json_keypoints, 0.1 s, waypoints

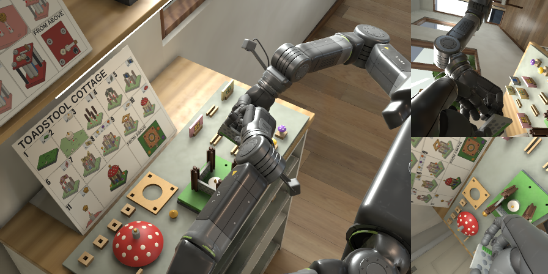R 429 7 1129, 9 99 -6, 38 -9 -92, 23, tips 17 21 106, 17 73 108, 6 45 62, -10 43 56, -22 42 51. L 376 7 1151, 65 -20 -74, 5 97 -22, 17, tips 15 -31 124, 24 -63 125, 6 -63 125, -10 -40 66, -21 -39 59. Base. Camera 41 686 2014, 35 -55 -76, -84 -54 0
{"right": {"points": [418.6, -112.2, 1135.6, 421.2, 9.0, 1148.4, 437.4, 5.2, 1108.7], "thumb": [16.8, 20.7, 106.4], "index": [16.9, 72.9, 107.7], "middle": [6.2, 44.7, 62.4], "ring": [-10.3, 43.0, 56.2], "little": [-21.9, 41.9, 50.9]}, "left": {"points": [298.3, 31.1, 1238.8, 377.0, 25.3, 1146.5, 375.3, -10.6, 1154.6], "thumb": [15.2, -31.2, 123.8], "index": [23.7, -63.5, 125.0], "middle": [5.8, -62.6, 124.8], "ring": [-10.1, -40.0, 65.8], "little": [-21.0, -39.3, 59.5]}, "base": [0.0, 0.0, 0.000]}

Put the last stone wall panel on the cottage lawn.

{"right": {"points": [419.0, -112.1, 1138.2, 423.9, 8.5, 1142.6, 434.5, 5.8, 1116.7], "thumb": [16.7, 24.5, 105.1], "index": [17.6, 68.4, 106.1], "middle": [6.2, 44.7, 62.3], "ring": [-10.4, 43.2, 56.1], "little": [-21.3, 41.0, 51.4]}, "left": {"points": [305.4, 29.8, 1228.5, 385.4, 20.2, 1138.1, 382.9, -10.8, 1144.9], "thumb": [15.1, -33.8, 123.4], "index": [23.7, -62.0, 124.5], "middle": [5.8, -63.2, 124.7], "ring": [-9.8, -40.5, 64.4], "little": [-20.9, -39.5, 58.9]}, "base": [-0.7, 0.0, 0.000]}
